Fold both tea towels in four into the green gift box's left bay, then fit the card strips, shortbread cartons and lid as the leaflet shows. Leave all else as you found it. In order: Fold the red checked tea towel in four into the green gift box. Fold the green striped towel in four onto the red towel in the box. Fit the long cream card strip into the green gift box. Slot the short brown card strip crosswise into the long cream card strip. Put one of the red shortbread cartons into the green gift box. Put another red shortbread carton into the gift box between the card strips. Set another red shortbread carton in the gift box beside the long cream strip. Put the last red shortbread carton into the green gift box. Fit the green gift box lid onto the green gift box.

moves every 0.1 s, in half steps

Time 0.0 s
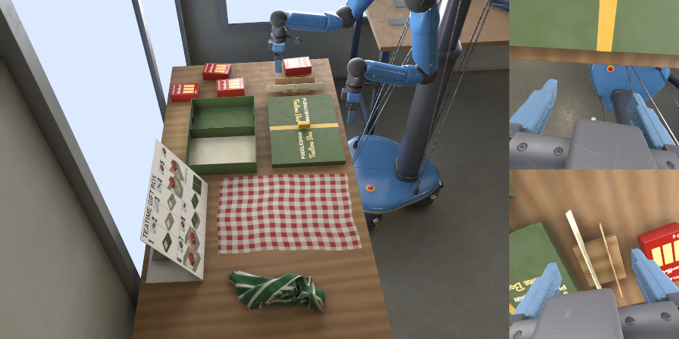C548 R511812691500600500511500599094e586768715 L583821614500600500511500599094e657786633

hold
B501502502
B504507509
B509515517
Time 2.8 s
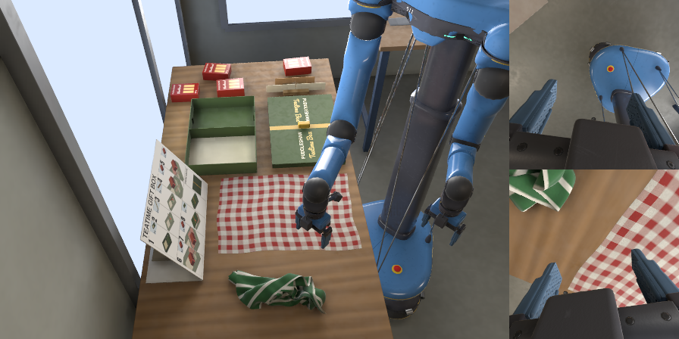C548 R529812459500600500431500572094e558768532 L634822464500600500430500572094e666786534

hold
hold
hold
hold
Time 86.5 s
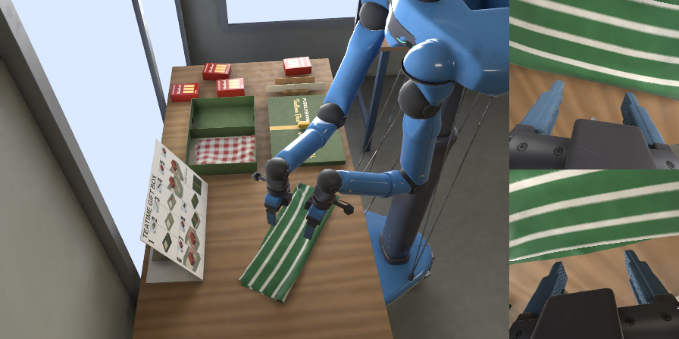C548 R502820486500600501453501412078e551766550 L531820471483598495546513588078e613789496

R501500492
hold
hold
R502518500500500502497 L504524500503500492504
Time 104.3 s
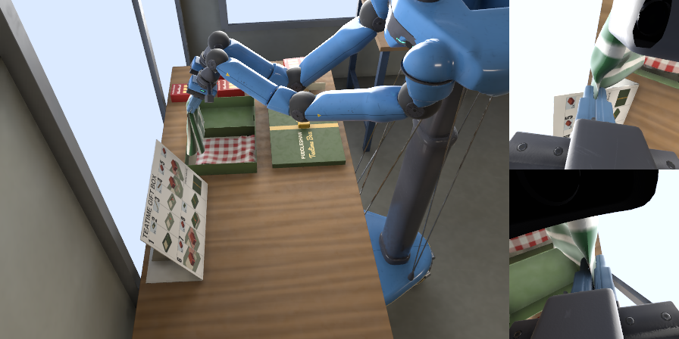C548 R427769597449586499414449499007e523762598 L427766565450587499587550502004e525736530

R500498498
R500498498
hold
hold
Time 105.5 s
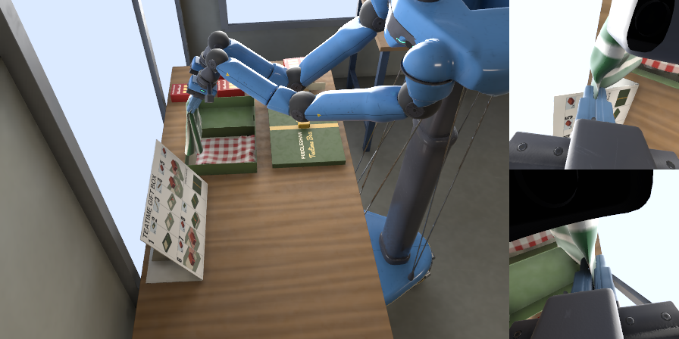C548 R427769597449586499414449499007e523762598 L427766565450587499587550502004e525736530

hold
hold
hold
hold
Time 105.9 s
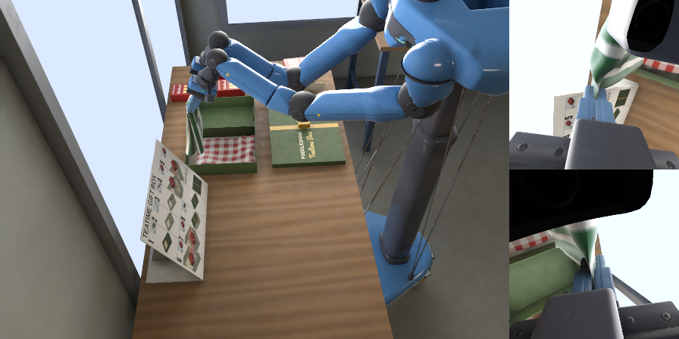C548 R427769597449586499414449499007e523762598 L427766565450587499587550502004e525736530

R494520499 L494520499500502502500
R484542498500500502500 L484542498501502506500
R472544497499500508500 L470544497503500514500
R460536496499500514500 L458536498504500524500
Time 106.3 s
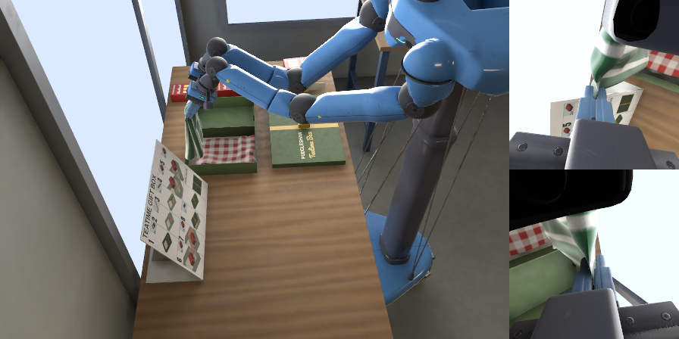C548 R423776597447585499415447499007e525763598 L424773565446584500584554502004e526738529

R456532498500500516500 L454532498505500531500
R456530500500500516500 L456530498507500531500
R460526498500500516500 L460524500505500529500
R470522499499500512500 L470522501504500522500
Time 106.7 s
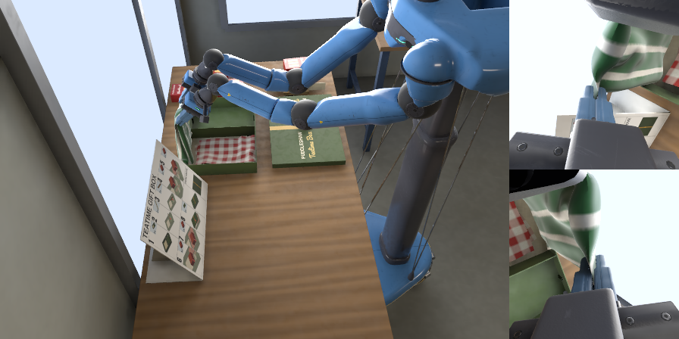C548 R413783597438578499422438498007e525764598 L414780564429570502570571505004e527743527

R506518501500500498500 L508518501500500500500
R548514503502500484500 L552516501496500476500
R582516502500500474500 L586516504494502457500
R598524501499500468500 L606526504493502447500
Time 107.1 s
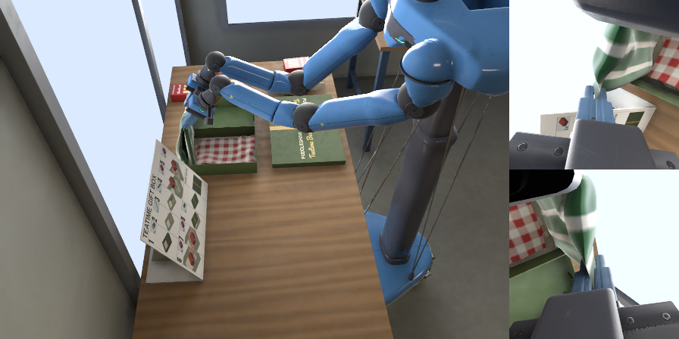C548 R421787597446584499416446498007e528767598 L423785565440580501580560503004e529746527

R598546501501500466500 L606550504495500451500
R592572503501500468500 L598578501496500457500
R582590502501500470500 L588596500497500464500
R574596503501500470500 L580600504501500470500
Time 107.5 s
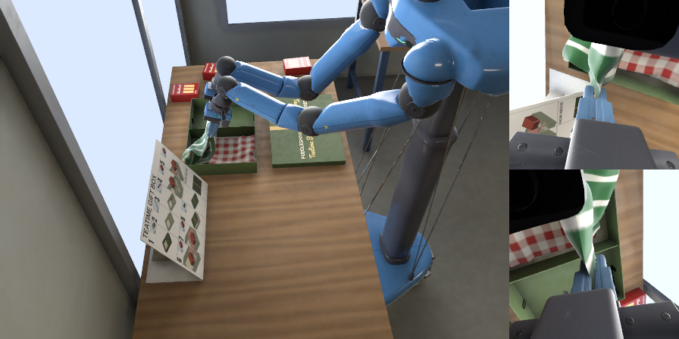C548 R441802597467594500406467498007e536773598 L444800565468595499595532502004e533751527

R572596503501500472500 L578602503501500472500
R574594501500500474500 L578602501501500472500
R574594501500500474500 L578600501500500474500
R570590503500500474500 L574596501500500476500
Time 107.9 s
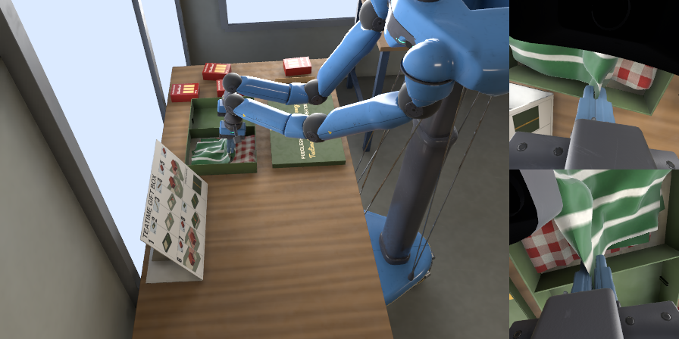C548 R457823597487599500401487498007e544778598 L461823566488599499599512502004e538757526

R558576502500500478500 L562582500502500478500
R544558500502500484517 L546560502502500484520
R524530500501500492500 L526532500501500490500
R510508501 L508510501
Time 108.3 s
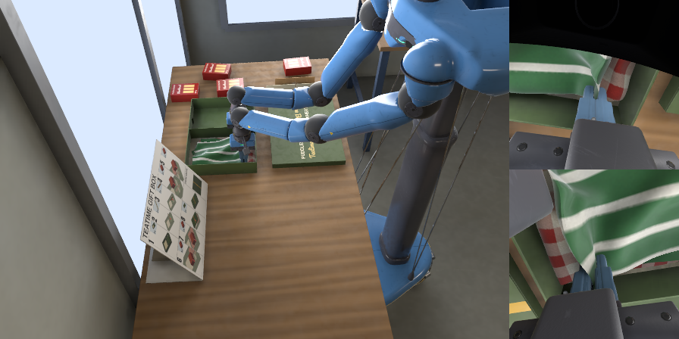C548 R467836598499600500400499498015e548780598 L472837566500600500600500502004e539758526

hold
hold
hold
hold
hold
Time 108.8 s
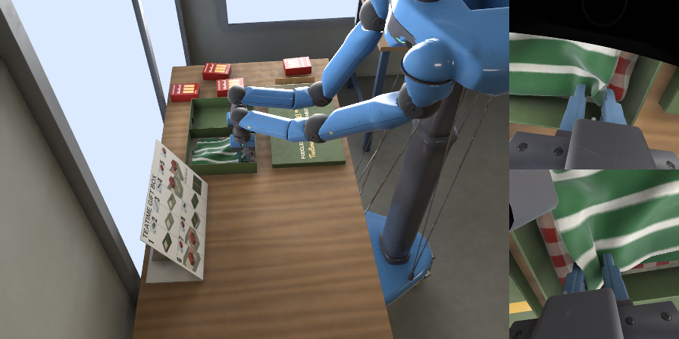C548 R467836598499600500400499498024e548780598 L472837566500600500600500502024e538757527

R500476500500500504500 L500476500
R500450500499500510500 L502448500
R500428500500500516500 L502428500
R502418500500500520500 L502420498
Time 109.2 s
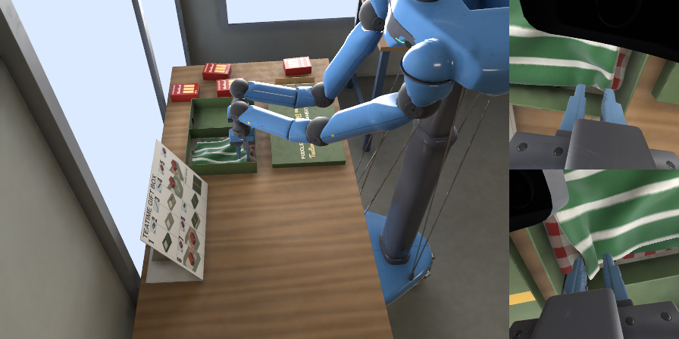C548 R467826598492600500400492498024e551782598 L472827566500600500600500502024e540760525

R502430498500500518500 L502428498
R502450500499500512500 L502448500
R500474500 L500474500
hold
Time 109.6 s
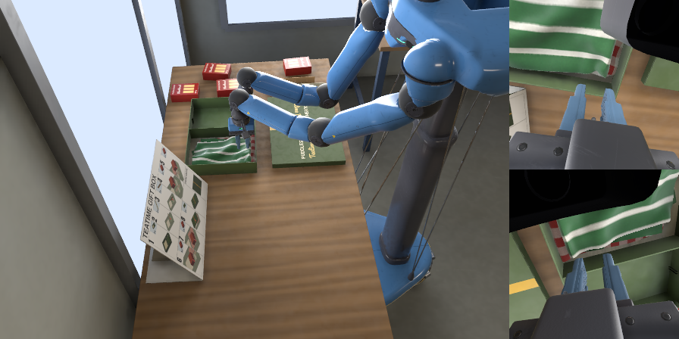C548 R468815598482598500402482498024e554783598 L472815566500600500600500502024e541761525

R498500500
hold
hold
B500496497
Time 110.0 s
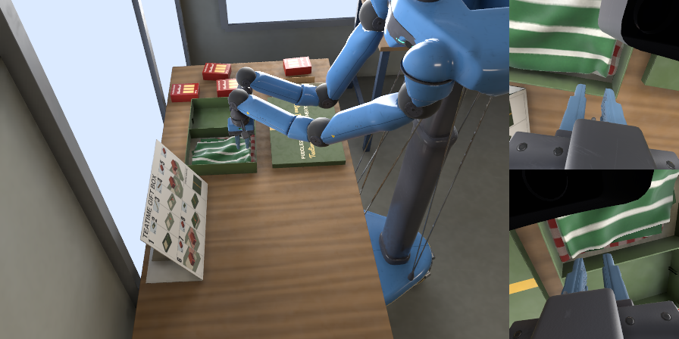C548 R467815598482598500402482498024e553783598 L472815566500600500600500502024e541760525

B500488492
B501478487
B502469481
B502462476
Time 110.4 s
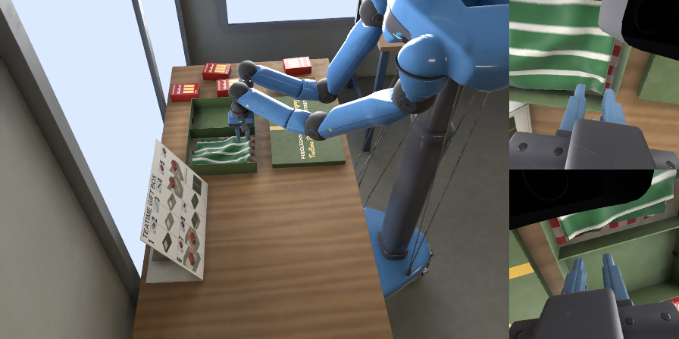C548 R468814611482598501402482502024e554783609 L472815579500600500600500498024e539761537

B502456472
B502451469
B501447467
B501444465
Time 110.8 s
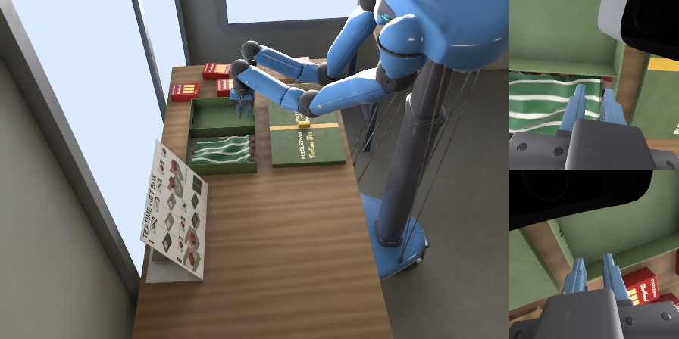C548 R473815647483598502402482511024e558783636 L473815614500600500599500489024e536760565

L502498502 B502443464
B502443464
B501445465
B502448467
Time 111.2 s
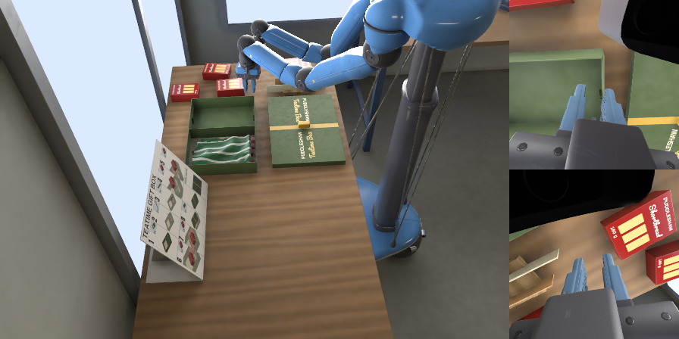C548 R482815688483598504404483522024e566783667 L479815655500600500598500478024e536760599

B502453470
B502458473
B501465478
B501473483
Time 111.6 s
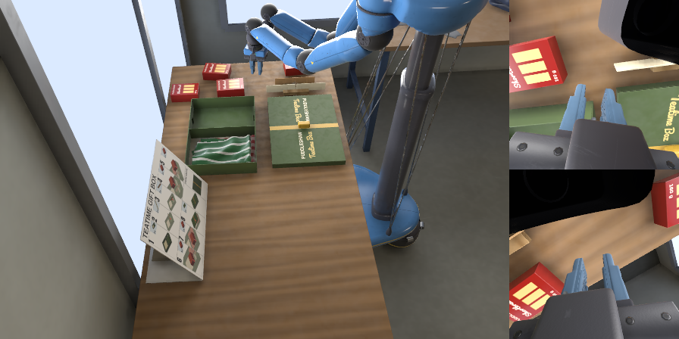C548 R493815717483598505406482530024e574783689 L486815685500600499595500470024e538760624

B501482488
B501490493
hold
hold
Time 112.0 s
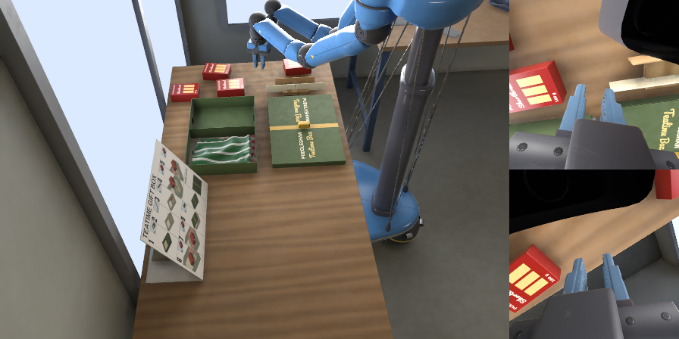C548 R496815725483598505407482532024e577783696 L489815693500600499595500468024e540760631

hold
hold
hold
hold
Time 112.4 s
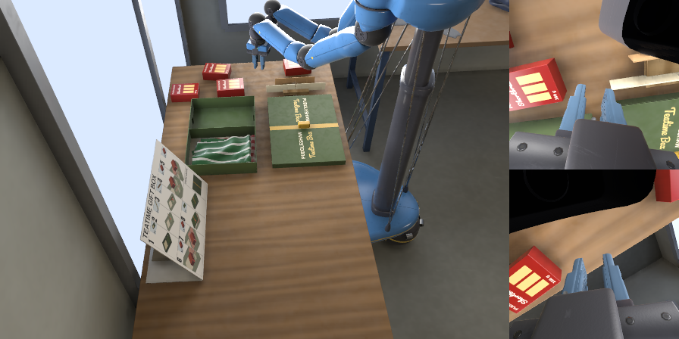C548 R496815724483598506407482532024e577783695 L489815693500600500595500468024e539760631

hold
hold
hold
R511498503495530503500 L524498496500472500503
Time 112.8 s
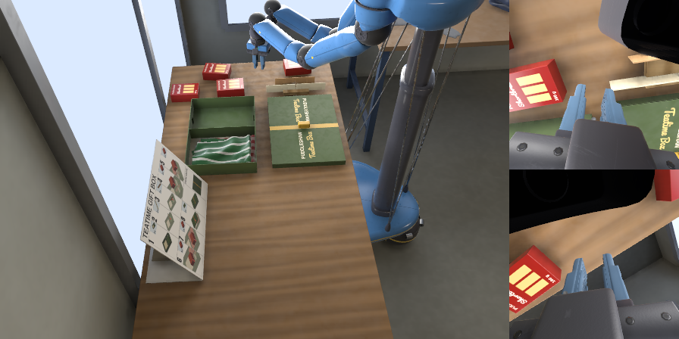C548 R496815724483598506407482532024e577783695 L489815693500600500595500468024e540760631

R525496510491560504500 L547498492500442500505
R532494512489570505500 L560500491500430500500
R532494512487574507500 L561498490500426500507
R530496511487576507500 L563498490500424500500
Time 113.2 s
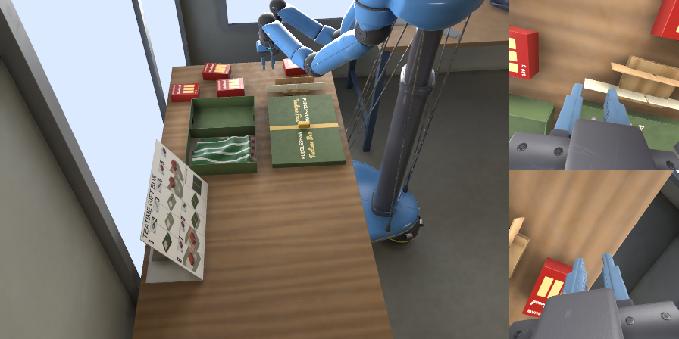C548 R502814727482598506436483575024e582785695 L501815691500600500599500517031e547768627

R530496511489576505500 L560500486500422500500
R530496513489574505500 L557500487500424500500
R530496513487574505500 L557500487499424498500
R530496513487576507500 L556500485502424499500
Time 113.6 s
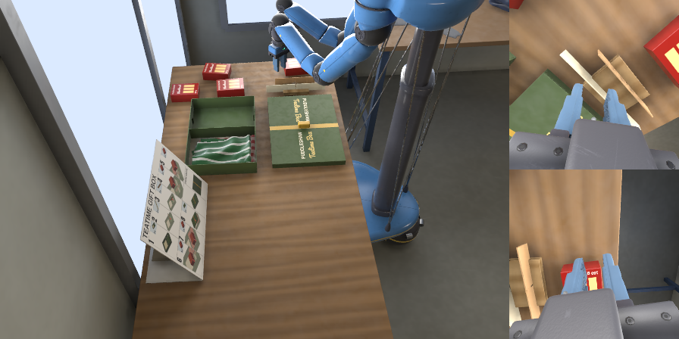C548 R509813730481598508488490599024e587786694 L514815688500600500572500569031e555775622

R532496510487576507500 L556500485504424501500
R530496511489570505500 L556500483506424500500
R525496510491560504500 L552504484509426502500
R514498505495536503500 L544522486504434499500
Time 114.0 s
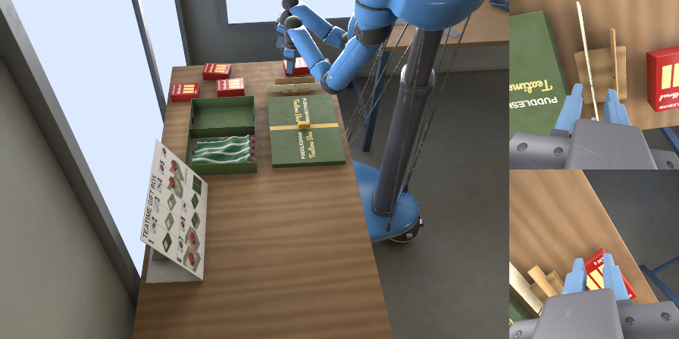C548 R515812732481598510540499591024e591787693 L526815684497600505523496597031e563781614

R504498501498512501500 L536538488494448493500
L519548495492470494500
L506548498495490497500
L500530500
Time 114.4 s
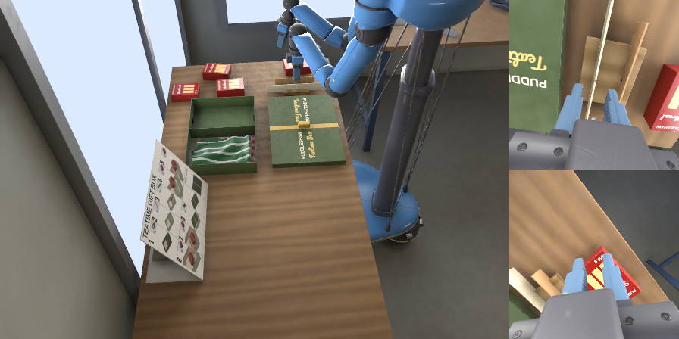C548 R516812732482598510545500589024e591787693 L531825683499600500497500600031e566782612

L500510500
hold
hold
R500500500
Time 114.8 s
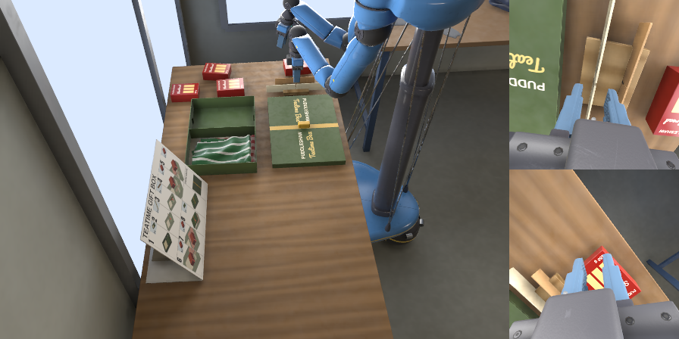C548 R516812732482598510545500589024e591787693 L531826683500600500497500600031e566782612

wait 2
R501500502 L501498502
hold
R500500500
hold
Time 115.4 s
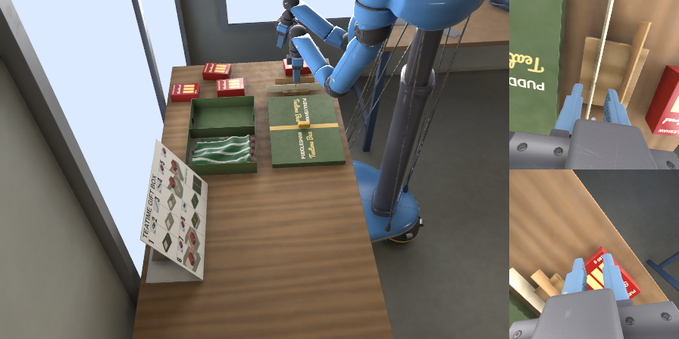C548 R516812732482598510545500589024e591787693 L531826683500600500497500600031e566782612

hold
L500516500499500498500
L500532500
L499532502
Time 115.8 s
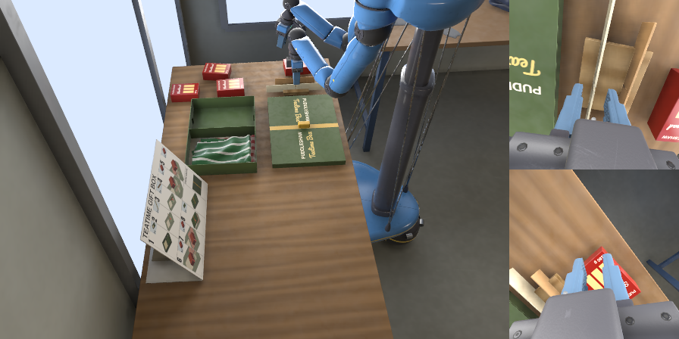C548 R515812732482598510545500589024e591787693 L531831683500600500497500600031e566782612

L500526500
L500524500
L500526500
L500524500
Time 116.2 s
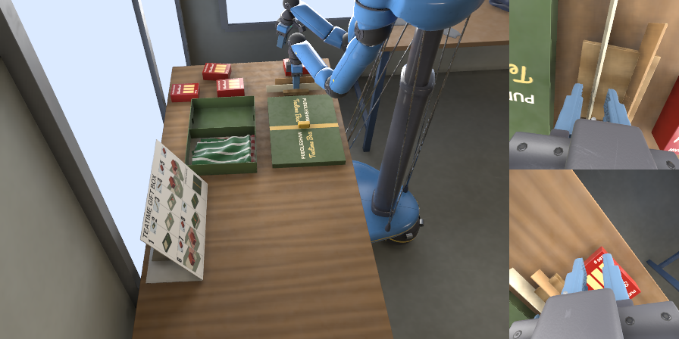C548 R516812732482598510545500589024e591787693 L531836683500600500497500600031e566782612

L502520499
L502512499
L500504500
hold
L500498500500500500469
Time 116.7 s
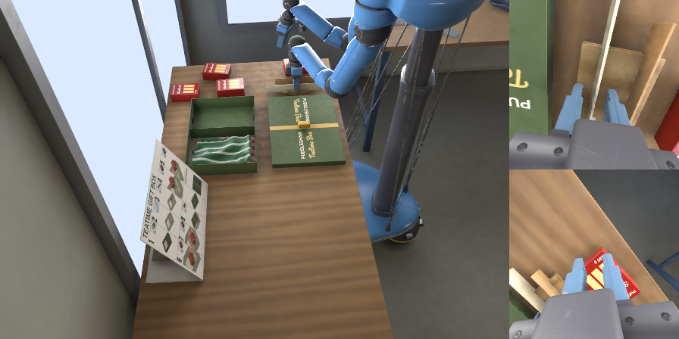C548 R516812732482598510545500589024e591787693 L531839683500600500497500600031e566783612

hold
hold
L500500500
hold
hold
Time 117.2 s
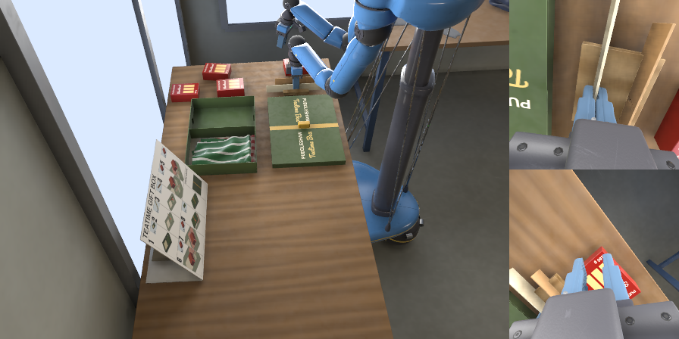C548 R515812732482598510545500589024e591787693 L531839683500600500497500600003e566782612

hold
hold
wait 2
L500474500
L500444500
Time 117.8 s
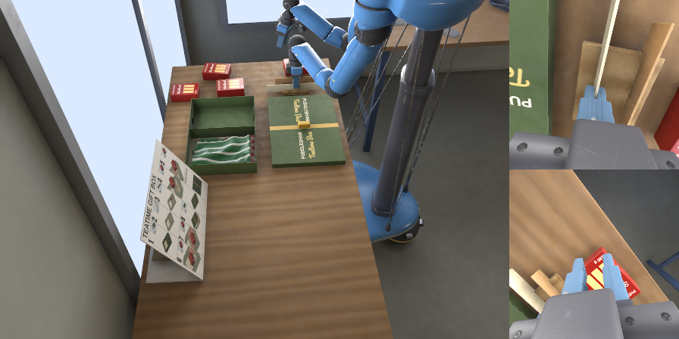C548 R515812732482598510545500589024e591787693 L531836683500600500497500600002e566782612

L495424497
L485420491
L461434477502500501500
L433458464505500503500
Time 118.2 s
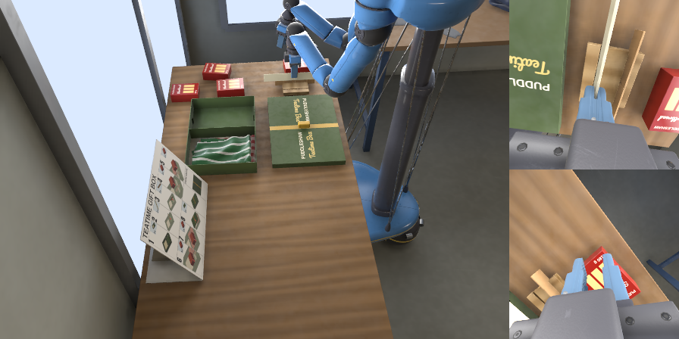C548 R516812732481598510545500589024e591787693 L526820681500600501498499600002e564782612

L416480454
L410494449499500498500
L408500448497500497500
L408500448495500495500
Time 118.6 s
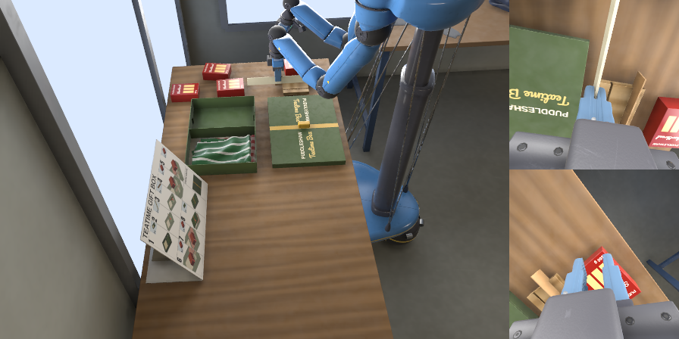C548 R515812732482598510545500589024e591787693 L507818670501600502498498600002e556780610

L410498447495502497500
L410498447498500499500
L409500445
L411500445499500498500
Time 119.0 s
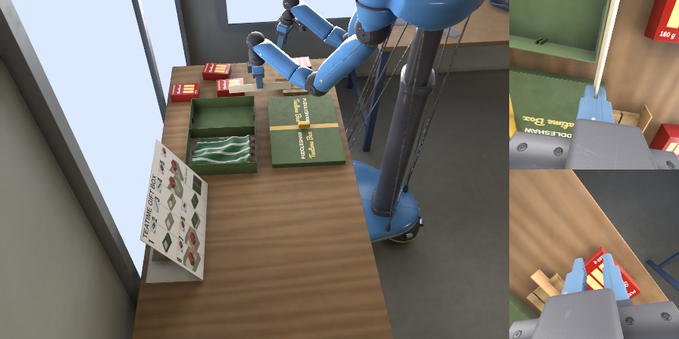C548 R516812732481598510545500589024e591787693 L486818659504600500498500600002e545776609

L413500444
L411498443
L411498443500500500500
L413498444
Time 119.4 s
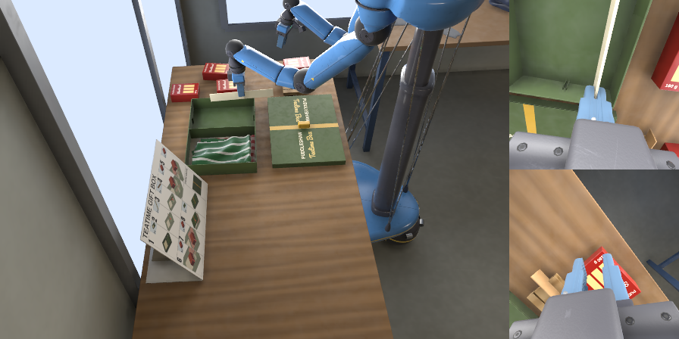C548 R515812732482598510545500589024e591787693 L466818646505600500498500600002e532770607

L413498444500500500500
L418500447
L440508462500500500500
L467516478
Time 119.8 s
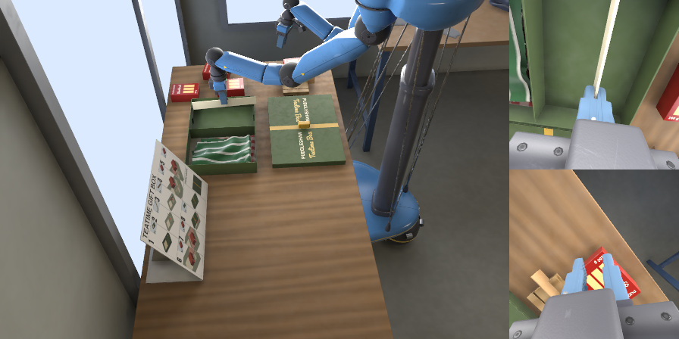C548 R515812732482598510545500589024e591787693 L449819635506600500498500600002e520760605

L487510491
L498502499
hold
hold
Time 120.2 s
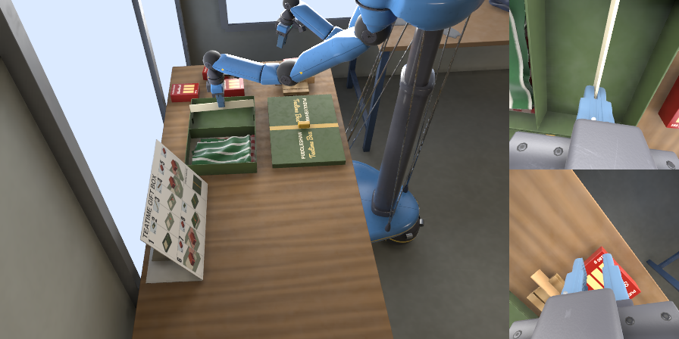C548 R516812732482598510545500589024e591787693 L448820634506600500498500600002e518759604

L498508501
L496516501
L492518502
L492516500
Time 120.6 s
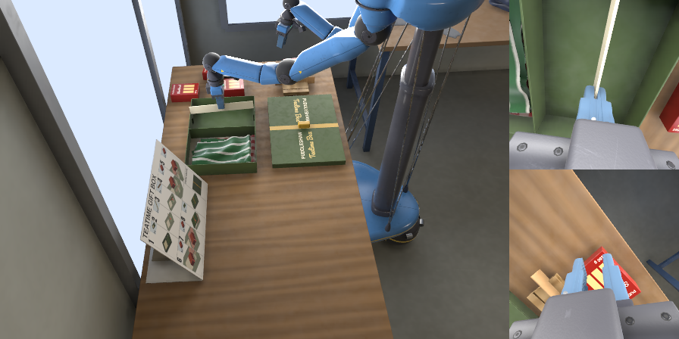C548 R515812732482598510545500589024e591787693 L447824634506600500498500600002e517757605

L496518499500500506500
L498522501499500511500
L502526499500500508500
L502526499
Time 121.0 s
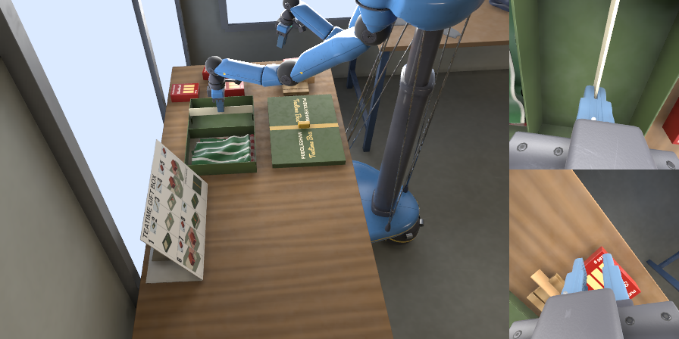C548 R516812732482598510545500589024e591787693 L446828634501600500498501600002e519760605

L500518500
L501508502
L501506502
L502508499
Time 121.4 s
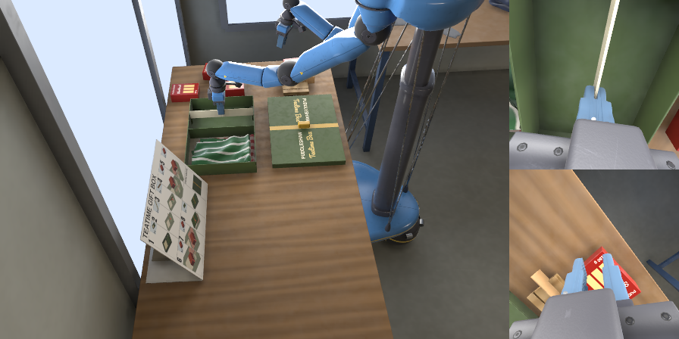C548 R515812732482598510545500589024e591787693 L446832634501600500498500600002e519759605

hold
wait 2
L500500500
hold
L500498500
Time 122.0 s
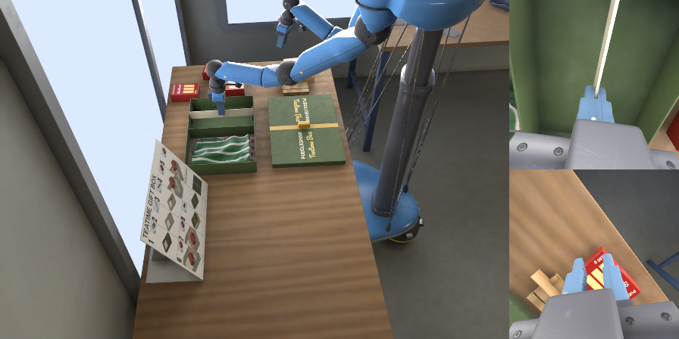C548 R515812732482598510545500589024e591787693 L446832634501600500498500600002e518759605

L500498500499498502500
L500500500
hold
hold
L500500500501502502500
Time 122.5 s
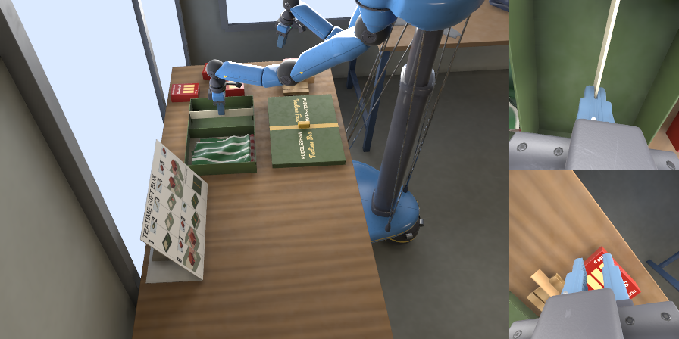C548 R516812732482598510545500589024e591787693 L446832634501600499497501600002e519759605

L500500500501504502500
L500500500500504500500
L500500500500504500500
L500500500
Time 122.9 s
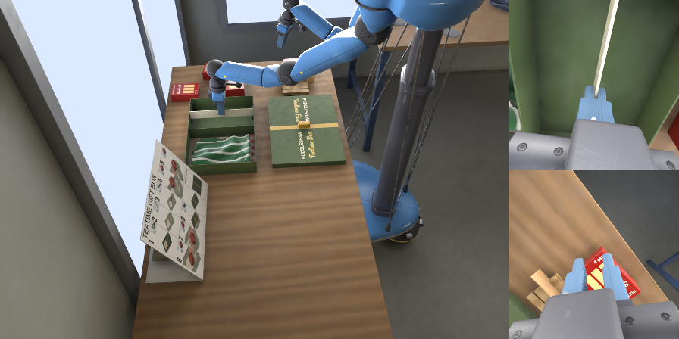C548 R515812732482598510545500589024e591787693 L446832634501600499499501600002e519759605

L500504500501500502500
L500506500501498502500
hold
hold
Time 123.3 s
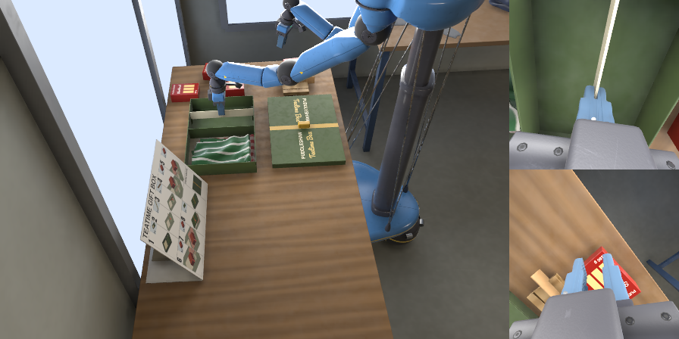C548 R516812732482598510545500589024e591787693 L446832634501600500499500600002e519759605

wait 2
L500502500
L500500500
L500500500501496502500
L500500500501494502500
hold
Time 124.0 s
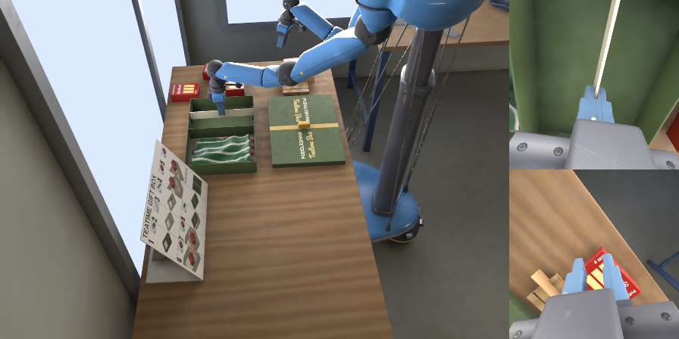C548 R515812732482598510545500589024e591787693 L446832634501600500497500600002e519759605

hold
L498500501500500500500
L498500501500504500500
L500500500501506502500
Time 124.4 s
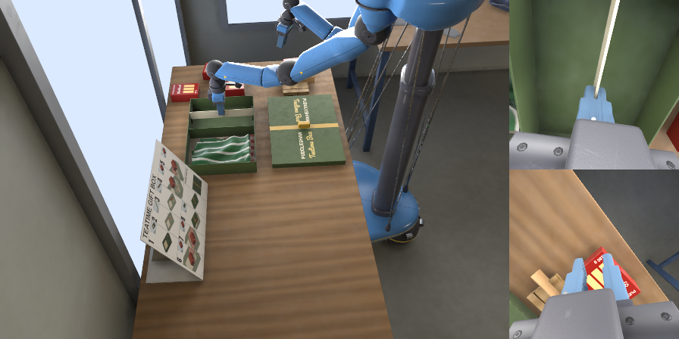C548 R515812732482598510545500589024e591787693 L446832634501600500499500600002e519759605

L502500499501506502500
hold
hold
L501502502498500501500
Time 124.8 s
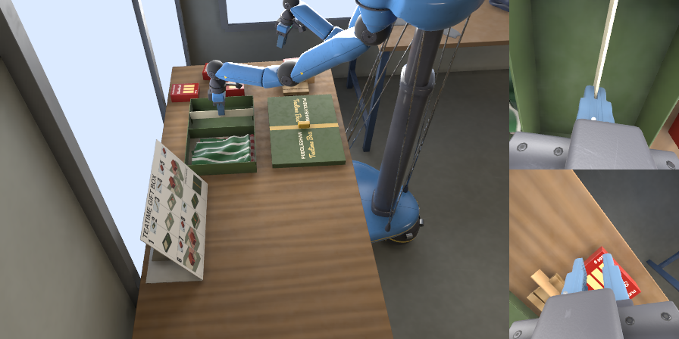C548 R515812732482598510545500589024e591787693 L446832634501600500500500600002e519759605

L501504502498496501500
hold
L500504500
hold
hold
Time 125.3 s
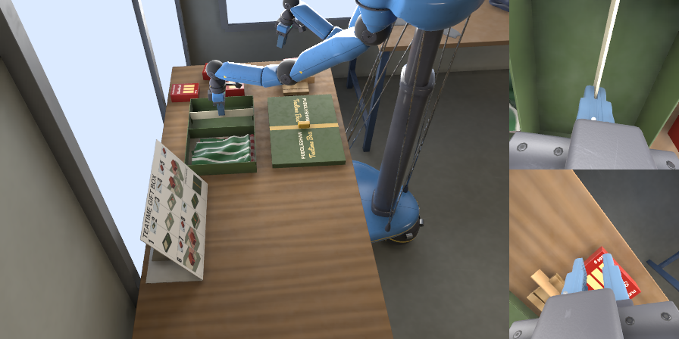C548 R515812732482598510545500589024e591787693 L446832634502600499499501600002e518758605

L500500500
hold
L499500498501498502500
L499500498501496502500
